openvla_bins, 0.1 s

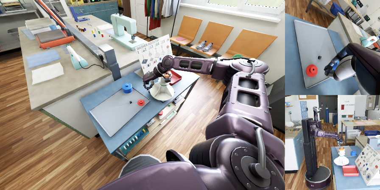R 32 -47 594, -2 60 80, -100 -4 1, 4, tips 13 27 105, 13 49 106, 6 38 54, -9 35 48, -18 34 44. Base. Head -22 51. Camera 1422, 0 -62 -78

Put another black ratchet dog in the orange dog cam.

145 110 128 131 143 144 0 128 128 128 128 128 128 128 128 128 128 128 128 128 128 128 128 128 128 128 128
